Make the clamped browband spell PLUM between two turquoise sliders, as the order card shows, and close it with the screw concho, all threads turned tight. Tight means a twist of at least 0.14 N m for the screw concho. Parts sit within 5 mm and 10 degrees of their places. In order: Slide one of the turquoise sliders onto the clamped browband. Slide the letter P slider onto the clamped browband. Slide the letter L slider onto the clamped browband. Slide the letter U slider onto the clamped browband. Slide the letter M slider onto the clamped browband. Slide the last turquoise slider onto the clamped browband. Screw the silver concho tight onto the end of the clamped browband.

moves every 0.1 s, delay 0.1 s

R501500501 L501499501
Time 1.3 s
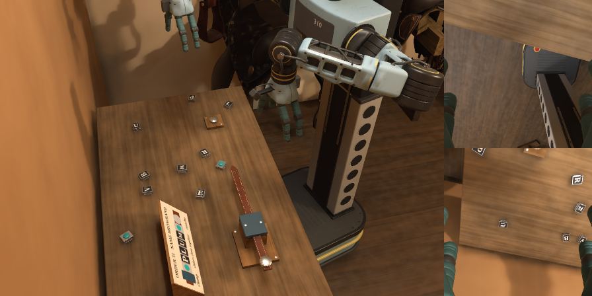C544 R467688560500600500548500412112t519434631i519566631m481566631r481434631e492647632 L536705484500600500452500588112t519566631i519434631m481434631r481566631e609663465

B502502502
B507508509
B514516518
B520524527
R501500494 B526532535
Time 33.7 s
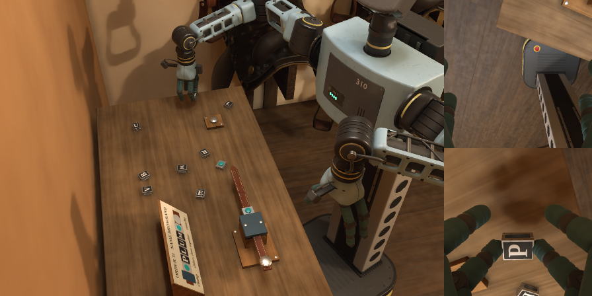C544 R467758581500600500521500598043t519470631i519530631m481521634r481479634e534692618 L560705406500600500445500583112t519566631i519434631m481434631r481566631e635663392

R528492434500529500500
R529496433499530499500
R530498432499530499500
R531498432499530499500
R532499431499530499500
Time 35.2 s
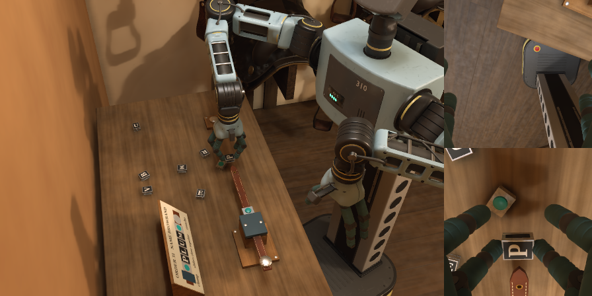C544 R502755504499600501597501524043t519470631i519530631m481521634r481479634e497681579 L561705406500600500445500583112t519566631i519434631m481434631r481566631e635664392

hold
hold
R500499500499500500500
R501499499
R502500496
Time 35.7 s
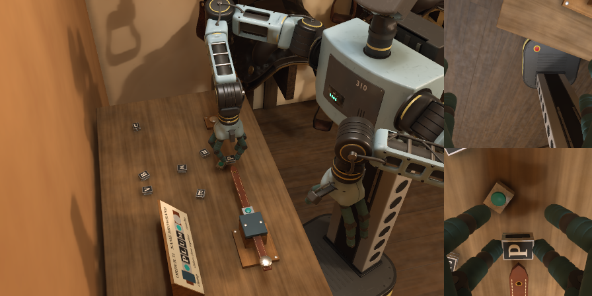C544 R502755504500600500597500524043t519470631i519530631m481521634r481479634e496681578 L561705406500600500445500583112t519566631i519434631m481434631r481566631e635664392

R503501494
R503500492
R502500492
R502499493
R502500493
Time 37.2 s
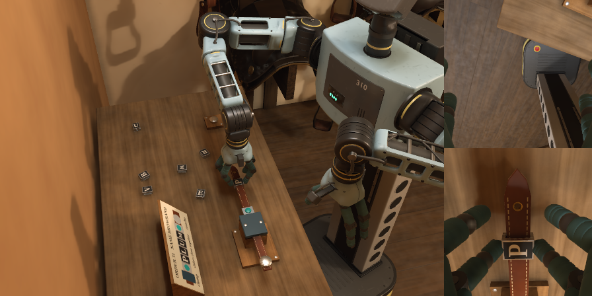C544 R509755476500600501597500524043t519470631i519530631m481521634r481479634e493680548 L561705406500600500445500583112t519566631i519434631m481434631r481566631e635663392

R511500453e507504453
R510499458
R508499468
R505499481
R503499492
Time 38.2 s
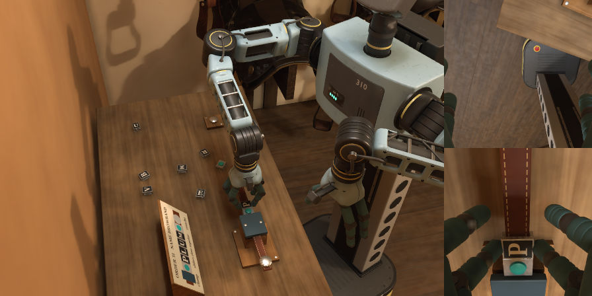C544 R514755459500600500597500524043t519470631i519530631m481521634r481479634e496682531 L561705406500600500445500583112t519566631i519434631m481434631r481566631e635663392

R499497501m500501500r500501500
R495488506500503500500t500498500i500502500m500502500r500498500
R487480515500508500500t500495500i500505500m500504499r500496499
R474480530500516500500t500497500i500503500m500503499r500495499
R461486544500524500500t500502500i500499500m500507499r500492499
R453493553500529500500i500497500m500508498r500492498
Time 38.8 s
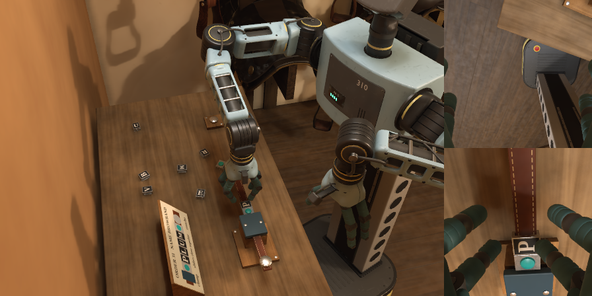C544 R510750463500600500599500515050t519467631i519533631m481524633r481475633e495679537 L561706405500600500445500583112t519566631i519434631m481434631r481566631e635663392

R450497557500531500500m500506498r500495498
R449499557501532500500m500502499r500499499
R449499557501532500500m500500499e504498550
R449500557501533500500
R451500558501533501500m500499500
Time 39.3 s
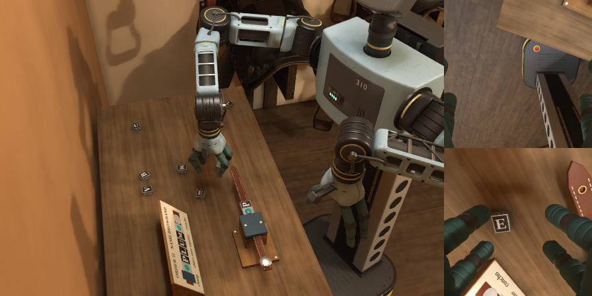C544 R485749487500600500594500466044t519470631i519530631m481531631r481469632e493679565 L561705406500600500445500583112t519566631i519434631m481434631r481566631e635664392

R457499562501535501500m500499500
R465499566501538501500
R477499570500540500500
R490499572500542500500
R507499572501542500500
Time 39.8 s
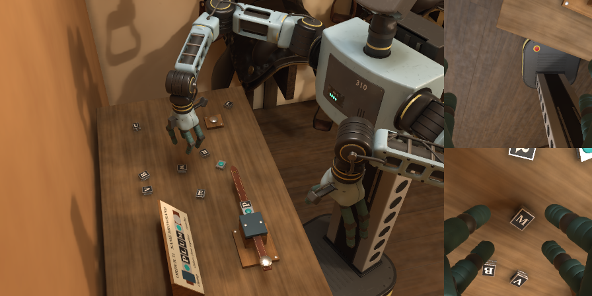C544 R469748511500600500567500426044t519470631i519530631m481530631r481470632e498680582 L560705406500600500445500583112t519566631i519434631m481434631r481566631e635664392

R521499571501541500500
R534499567501539500500
R543499563501536500500
R548500560501535499500
R551500558501533499500e570524539
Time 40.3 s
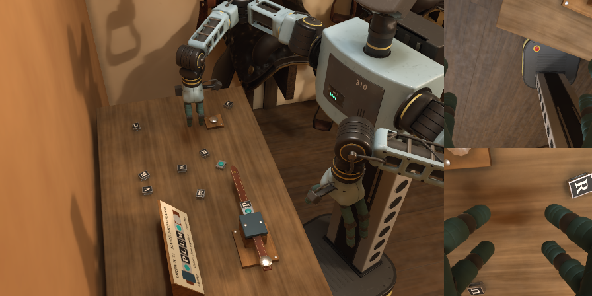C544 R478748544499600499508500400044t519470631i519530631m481530631r481470632e522688611 L561705406500600500445500583112t519566631i519434631m481434631r481566631e635664392

R551499557501533499500e576523532
R552500556501533499500e583523524
R550504556501532499500e586517515
R547509553501530499500e584514505
R536520541501523499500
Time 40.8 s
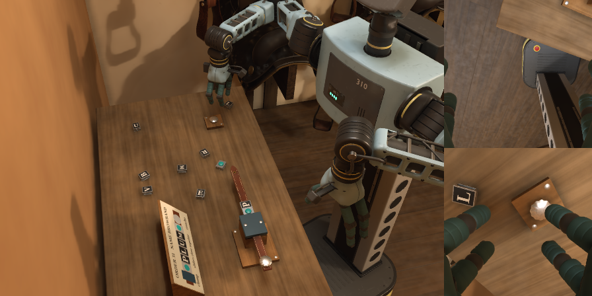C544 R496749567499600500464499407044t519470631i519530631m481530631r481470632e550696622 L561705406500600500445500583112t519566631i519434631m481434631r481566631e635663392

R523527526501515499500
R511523513
hold
hold
hold
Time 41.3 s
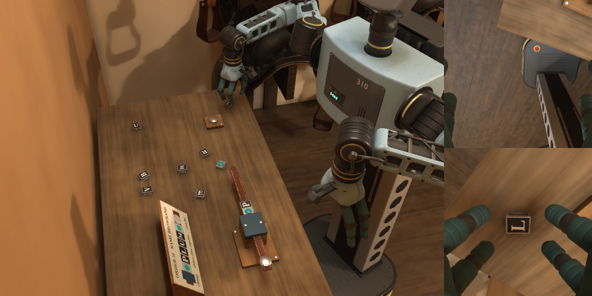C544 R505757578500600500445500417044t519470631i519530631m481530631r481470632e568697622 L560705406500600500445500583112t519566631i519434631m481434631r481566631e635663392

hold
R502507500500501500500
R502514499500502500500
R502521499500502500500e498502500
R501524499500502500500e496503500
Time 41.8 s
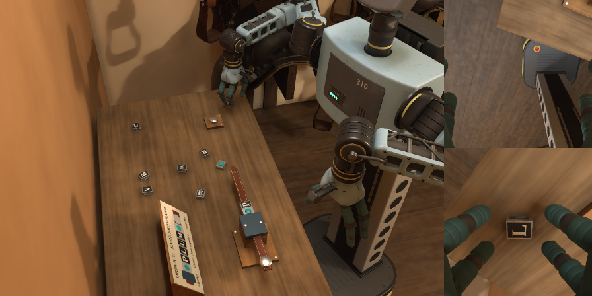C544 R506761578500600501443501418044t519470631i519530631m481530631r481470632e567697623 L561705406500600500445500583112t519566631i519434631m481434631r481566631e635663392

R501522499e498503501
R501518500
R501511500
hold
hold
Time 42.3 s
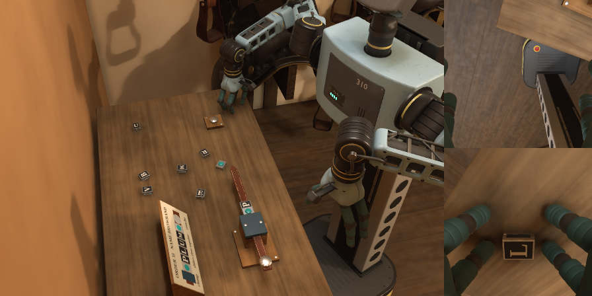C544 R506768578501600500443501418044t519470631i519530631m481530631r481470632e566698623 L560705406500600500445500583112t519566631i519434631m481434631r481566631e635663392

hold
Rm500493500r500508500
Rm500492501r500509501
Rm500492501r500509501
Rm500491501r500510500
Rm500490500r500511499
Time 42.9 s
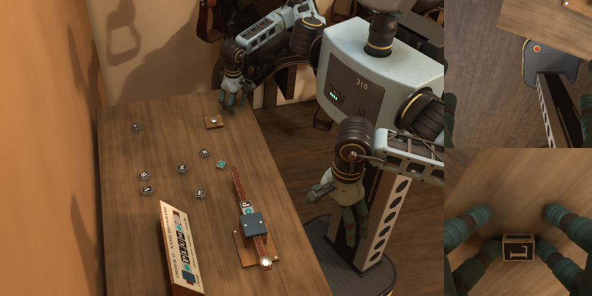C544 R506768578500600500443501418044t519470631i519530631m481522632r481479633e566698623 L561705406500600500445500583112t519566631i519434631m481434631r481566631e635663392

Rm500489499r500512498
Rm500488498
Rm500488497
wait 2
R499486498500498500500
R497472494500493500500
R488465479500477501500e477498502
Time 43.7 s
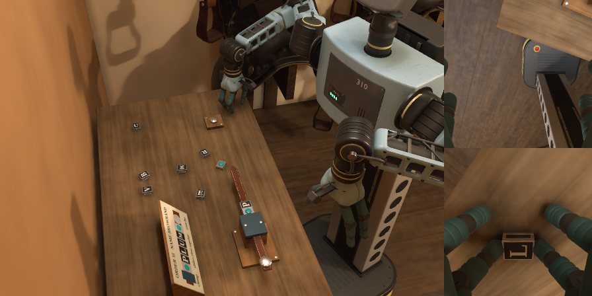C544 R505766578500600501444501417044t519470631i519530631m481521634r481479634e566698623 L561705406500600500445500583112t519566631i519434631m481434631r481566631e635663392

R478469464500460501500e452497501
R469479451500446500500e428492497
R465489444500438500500e418487490
R468495441499435500500
R475497439499433500500
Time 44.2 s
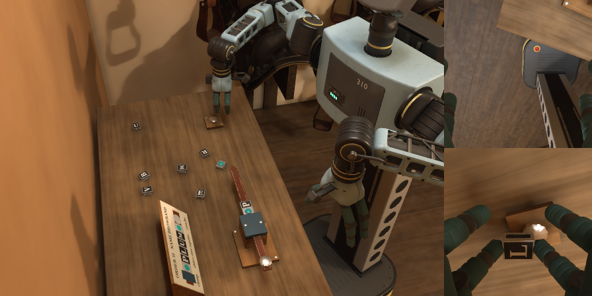C544 R495756560500600501507501400044t519470631i519530631m481521634r481479634e545695621 L560705406500600500445500583112t519566631i519434631m481434631r481566631e635663392

R486497437499433500500
R497498435499432500500
R508498433499433500500
R517498432499433501500e447482451
R523498431499436500500e450481444
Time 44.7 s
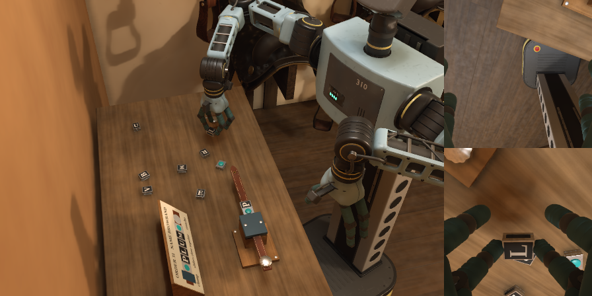C544 R492755532500600501588500452044t519470631i519530631m481521634r481479634e515687606 L560705406500600500445500583112t519566631i519434631m481434631r481566631e635663392

R525498432499441500500e455482439
R522499439499455500500e464486442
R518499450498470500500
R512500468498484500500
hold
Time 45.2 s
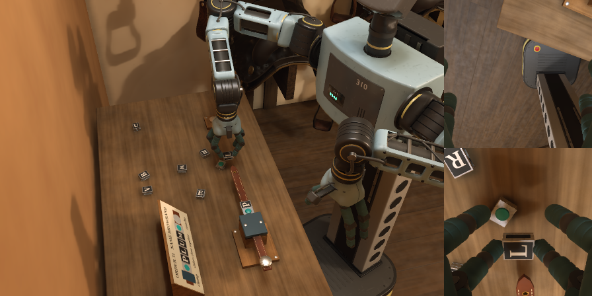C544 R501755506500600501598500521044t519470631i519530631m481521634r481479634e498680582 L561705406500600500445500583112t519566631i519434631m481434631r481566631e635663392

hold
hold
hold
hold
hold
hold
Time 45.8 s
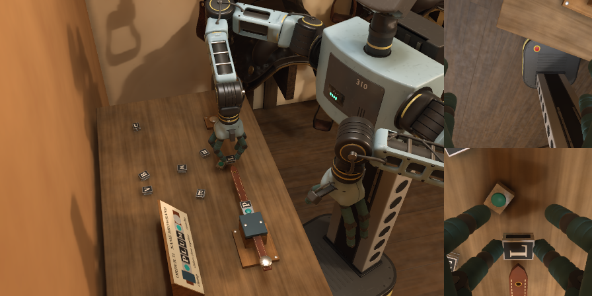C544 R502755504500600500597500524044t519470631i519530631m481521634r481479634e496680578 L561705406500600500445500583112t519566631i519434631m481434631r481566631e635663392

R500499502
hold
hold
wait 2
R501500497
R502501494
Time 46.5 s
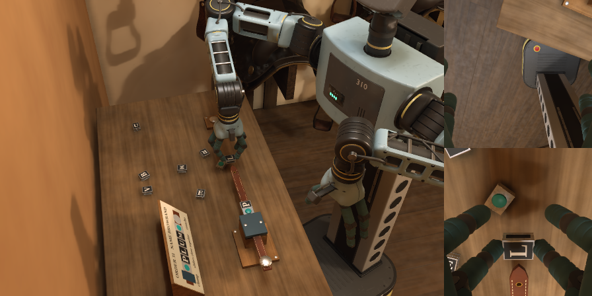C544 R502755504500600500597500524044t519470631i519530631m481521634r481479634e496680578 L561705406500600500445500583112t519566631i519434631m481434631r481566631e635663392

R503501492
R503500491
R502500492
R502499493
R503500493
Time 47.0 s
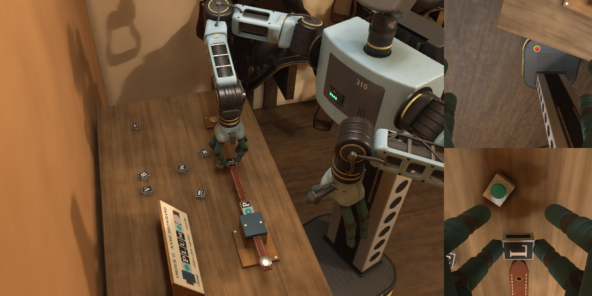C544 R503755501500600500597500524044t519470631i519530631m481521634r481479634e495680575 L561705406500600500445500583112t519566631i519434631m481434631r481566631e635663392

R503500492
R503500489
R504500484
R507500472
R510500460e493496454
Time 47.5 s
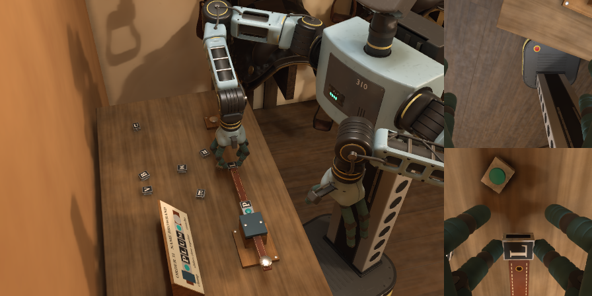C544 R504755496500600500597500524044t519470631i519530631m481521634r481479634e493680567 L561705406500600500445500583112t519566631i519434631m481434631r481566631e635663392

R511500451e494497448
R511499448
R512499447
R512500449
R510500460
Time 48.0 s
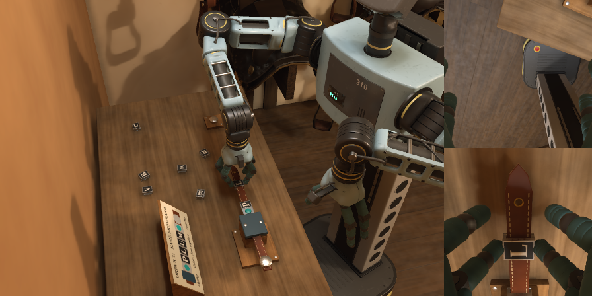C544 R509755477500600500597500524044t519470631i519530631m481521634r481480634e493679549 L561705406500600500445500583112t519566631i519434631m481434631r481566631e635663392

R507500473
R504500486
hold
hold
hold
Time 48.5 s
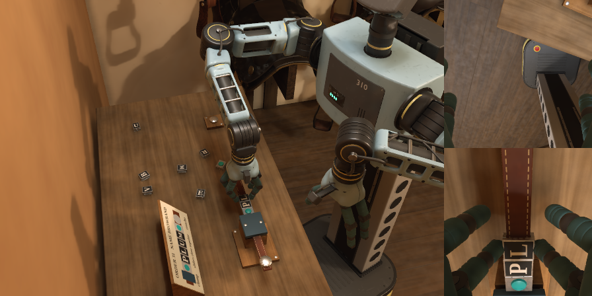C544 R512755465500600500597500524044t519470631i519530631m481521634r481480634e495680537 L561705406500600500445500583112t519566631i519434631m481434631r481566631e635663392

hold
hold
R500499501m500494499r500506499
R499497502500500500500m500501500r500501500
R495488507500502500500t500498500i500502500m500502500r500498500
R488480515500506500500t500495500i500505500m500504499r500496499
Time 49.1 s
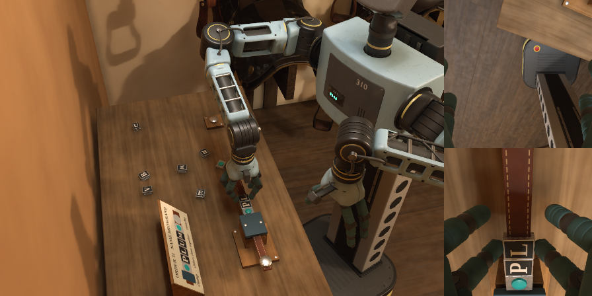C544 R512755465500600500597500524044t519470631i519530631m481523634r481479634e495680537 L561705406500600500445500583112t519566631i519434631m481434631r481566631e635663392

R476480530500513500500t500497500i500503500m500503499r500495499
R464486545500519500500t500502500i500498500m500505499r500493499
R456493554500523500500m500508498r500491498
R452497558500525500500m500505498r500494498e502498556
R451499559501525500500m500502499r500497499
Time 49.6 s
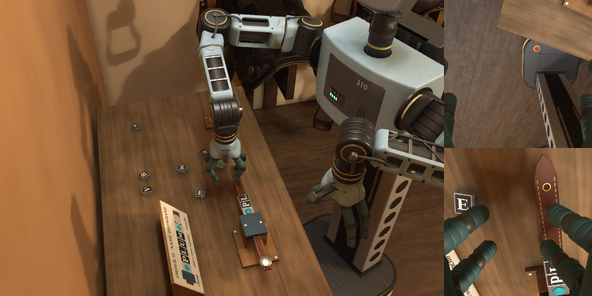C544 R496749482500600499600500497044t519470631i519530631m481531632r481470632e493677558 L561705406500600500445500583112t519566631i519434631m481434631r481566631e635663392

R450500559501526500500r500500499
R451499559501526500500r500501500
R450500559501526500500
R450500559501526500500m500499499
R450500558501526500500
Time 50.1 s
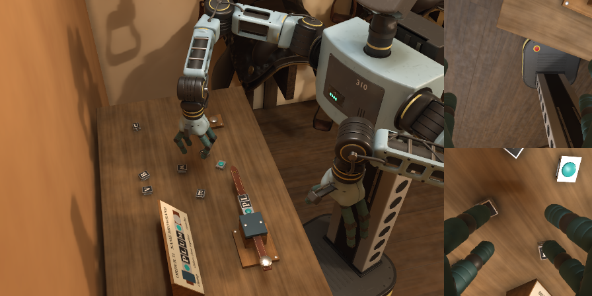C544 R476748504500600499593499463044t519470631i519530631m481531632r481470631e496679575 L561705406500600500445500583112t519566631i519434631m481434631r481566631e635664392

R450500557501526501500e511502524
R450499557501526501500
R449499557501526501500
R449499557501526500500
R449500556501526501500
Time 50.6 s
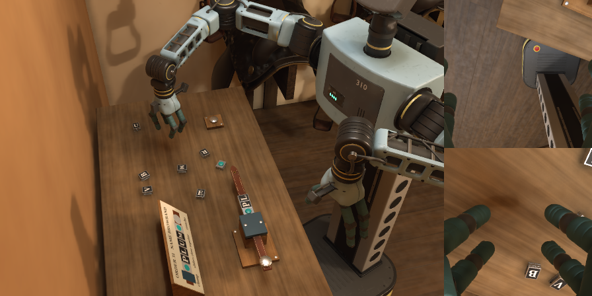C544 R453748527501600499572499431044t519470631i519530631m481530631r481470631e500681586 L561705406500600500445500583112t519566631i519434631m481434631r481566631e635664392

R449500555501526501500
R450503554501526501500
R453509551501524501500
R465519539501518501500
R478527525501511501500
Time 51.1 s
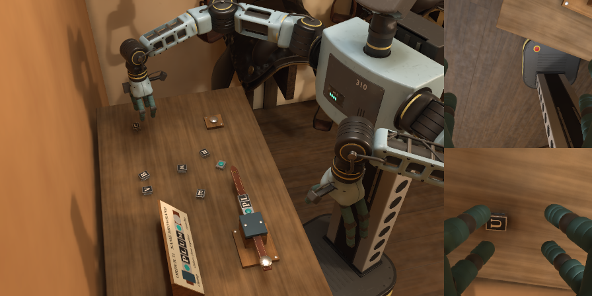C544 R429752551501600499540499408044t519470631i519530631m481530631r481470631e498684582 L560705406500600500445500583112t519566631i519434631m481434631r481566631e635664392

R489522512501506502500
hold
hold
hold
R502500500
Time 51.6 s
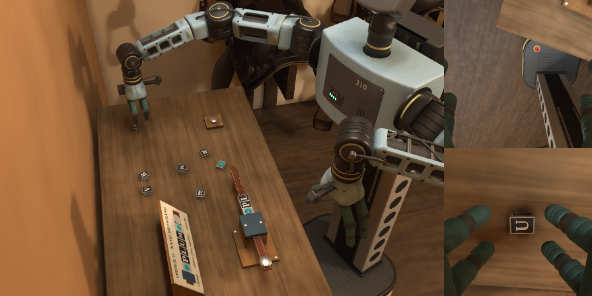C544 R426757554500600500535500406044t519470631i519530631m481530631r481470631e497686580 L560705406500600500445500583112t519566631i519434631m481434631r481566631e635664392

hold
hold
R502506499
R503514498
R503521497
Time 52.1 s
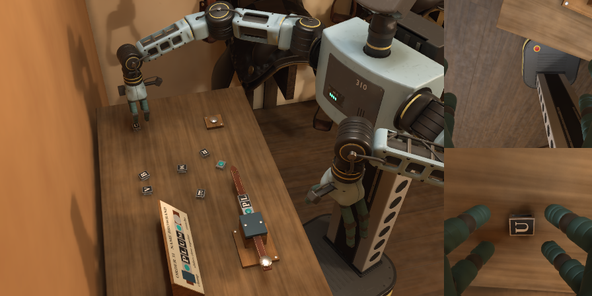C544 R426759554500600500535500406044t519470631i519530631m481530631r481470631e497686580 L560705406500600500445500583112t519566631i519434631m481434631r481566631e635664392

R502523498e496506491
R502522499
R502518499
R502511500
hold
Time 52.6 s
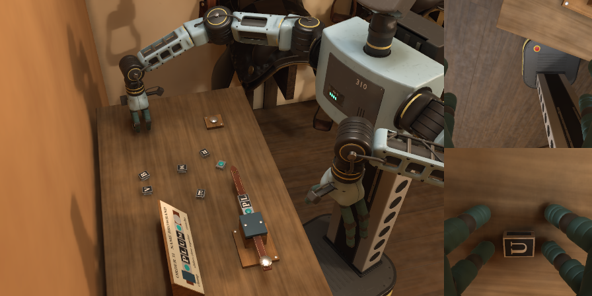C544 R427768553500600500535500406044t519470631i519530631m481530631r481470631e496689578 L560705406500600500445500583112t519566631i519434631m481434631r481566631e635663392

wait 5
R502498500
hold
hold
hold
Rm500492500r500508500
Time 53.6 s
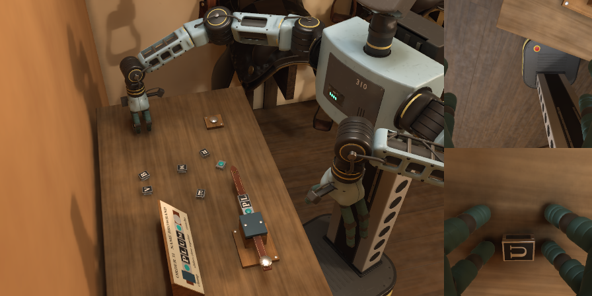C544 R427768553500600500535500406044t519470631i519530631m481530631r481470631e496689578 L560705406500600500445500583112t519566631i519434631m481434631r481566631e635663392

Rm500493502r500509501
Rm500493502r500509501
Rm500492501r500509500
Rm500490499r500510499
Rm500488499r500511499
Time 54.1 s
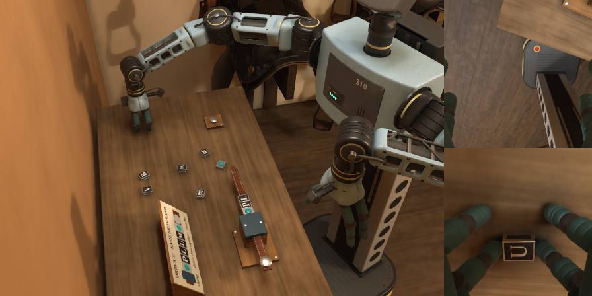C544 R427768553500600500535500406044t519470631i519530631m481521633r481479633e496689578 L561705406500600500445500583112t519566631i519434631m481434631r481566631e635663392

Rm500488498r500511498
Rr500511498
R501500500
Rr500512497
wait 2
R507490497500496500500
R515481492500492500500
R529476484500484500500
R543477477500477499500
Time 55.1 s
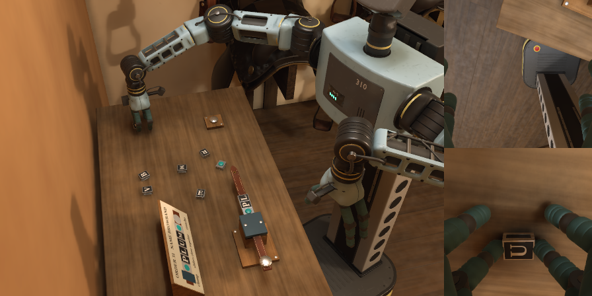C544 R429766552500600500539500408044t519470631i519530631m481521634r481480634e497688580 L560705406500600500445500583112t519566631i519434631m481434631r481566631e635663392

R553483471500472499500
R558488467499469499500
R559492465499467499500
R559494464500466499500
R559494464500466499500
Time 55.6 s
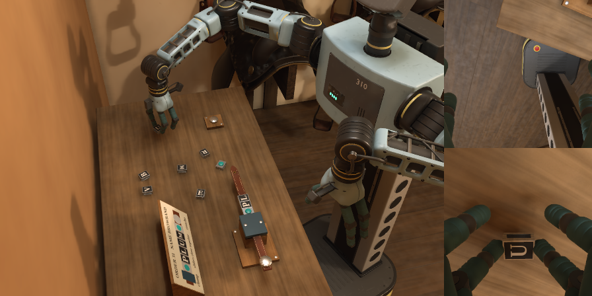C544 R452759539499600500575501434044t519470631i519530631m481521634r481480634e504684594 L561705406500600500445500583112t519566631i519434631m481434631r481566631e635663392

R560494464500467499500
R559494464499467499500e500496498
R559495463499467499500
R558495462500466499500
R558495461500467499500
